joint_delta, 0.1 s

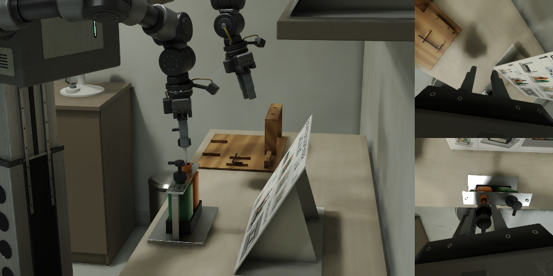R joints 101 -10 -114 93 -63 6 -28, 458 57 221, 6 3 -100, 66 -75 2, 32. L joints 112 54 -119 132 -73 -14 40, 456 360 282, 28 7 -96, 80 -58 19, 34. Torso joints 859. Camera 1508 -1240 733, -58 76 -29, 80 60 -1

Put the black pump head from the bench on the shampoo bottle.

R477481481444500527466468 L500500500501500500501500
